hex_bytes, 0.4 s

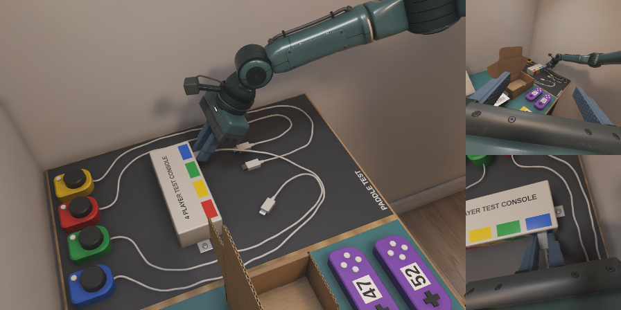R -86 673 587, -50 84 -19, -36 -1 93, 16. L 461 358 76, -79 12 61, 61 -1 79, 110. Base. Camera 711, -3 76 65, 100 4 0

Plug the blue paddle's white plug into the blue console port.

7F58057FD8047FB7EDC1D8008008008008008000008047FE801
